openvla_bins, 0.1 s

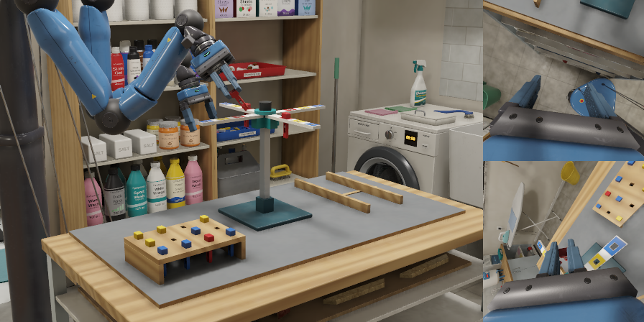R -24 -175 1576, 49 80 -34, -81 57 16, 19. L -123 -119 2077, 33 94 3, -71 27 -65, 84. Base. Camera 612, 0 -97 -26

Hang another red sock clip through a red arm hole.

131 122 137 106 107 141 24 128 128 128 128 128 128 229 128 128 128
